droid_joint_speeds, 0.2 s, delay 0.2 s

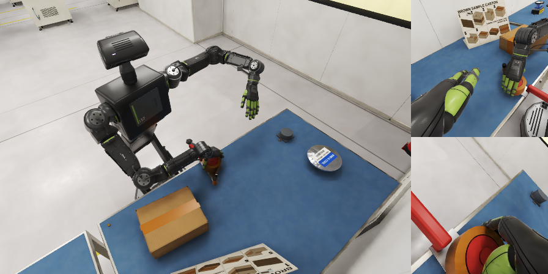R joints 50 3 -73 84 59 -67 -21, 375 144 838, 1 -9 -100, -3 100 -9, 96, tips 15 -19 120, 22 110 122, 4 106 125, -13 106 121, -28 103 103. L joints 62 89 -57 92 126 -80 -26, 371 410 1066, -33 -30 -89, -79 61 9, 29, tips 55 -104 74, 27 -143 96, 5 -153 102, -18 -145 98, -40 -123 85. Torso joints 462. Base. Camera 844 -395 1851, -45 49 -75, 76 65 -3

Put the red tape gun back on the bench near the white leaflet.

[0.00, -0.01, 0.00, -0.01, 0.00, 0.00, 0.00, 0.04, 0.006, 0.127, 0.009, 0.000, -0.062, 0.011, 0.000, -0.031, 0.001, 0.000, 0.000, 0.000, 0.000, 0.000, 0.000, 0.00, 0.00, 0.00, -0.01, 0.00, 0.00, -0.01, 0.70, 0.000, 0.000, 0.000, 0.000, 0.000, 0.000, 0.000, 0.000, 0.000, 0.000, 0.000, 0.000, 0.000, 0.000, 0.000, 0.000, 0.000, 0.000, 0.00]
